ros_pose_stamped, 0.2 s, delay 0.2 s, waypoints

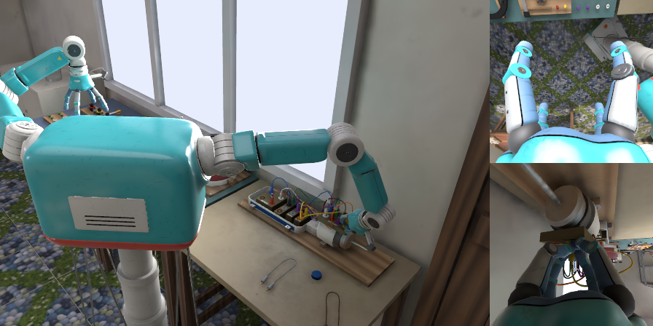R 219 -687 142, 65 24 -72, 20 86 47, 1, tips 0 0 120, 6 0 122, 0 15 121, -12 0 120. L 404 262 474, 1 0 -100, 0 -100 0, 126, tips 0 73 123, 73 0 123, 0 -73 123, -73 0 123. Base. Camera -930 -368 1046, 86 4 -50, 5 -100 2
right_pose: {position: {x: 0.2190, y: -0.6866, z: 0.1417}, orientation: {x: 0.181, y: 0.909, z: 0.194, w: 0.321}}
right_gripper: {position: 0.0014}
right_thumb: {thumb_x: 0.0000, thumb_y: -0.0001, thumb_z: 0.1196}
right_index: {index_x: 0.0060, index_y: 0.0000, index_z: 0.1224}
right_middle: {middle_x: 0.0000, middle_y: 0.0146, middle_z: 0.1208}
right_ring: {ring_x: -0.0119, ring_y: 0.0000, ring_z: 0.1204}
left_pose: {position: {x: 0.4045, y: 0.2623, z: 0.4736}, orientation: {x: 1.000, y: 0.000, z: 0.003, w: 0.002}}
left_gripper: {position: 0.1261}
left_thumb: {thumb_x: 0.0000, thumb_y: 0.0727, thumb_z: 0.1231}
left_index: {index_x: 0.0728, index_y: 0.0000, index_z: 0.1231}
left_middle: {middle_x: 0.0000, middle_y: -0.0728, middle_z: 0.1231}
left_ring: {ring_x: -0.0728, ring_y: 0.0000, ring_z: 0.1231}
base: {forward: 0.0000, left: 0.0000, turn_left: 0.000}

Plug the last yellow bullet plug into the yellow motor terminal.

right_pose: {position: {x: 0.2195, y: -0.6852, z: 0.1426}, orientation: {x: 0.185, y: 0.913, z: 0.190, w: 0.311}}
right_gripper: {position: 0.0000}
right_thumb: {thumb_x: 0.0000, thumb_y: 0.0255, thumb_z: 0.0947}
right_index: {index_x: -0.0329, index_y: 0.0000, index_z: 0.0768}
right_middle: {middle_x: 0.0000, middle_y: -0.0231, middle_z: 0.0865}
right_ring: {ring_x: 0.0237, ring_y: 0.0000, ring_z: 0.0856}
left_pose: {position: {x: 0.4062, y: 0.2594, z: 0.4736}, orientation: {x: 1.000, y: 0.000, z: -0.001, w: 0.000}}
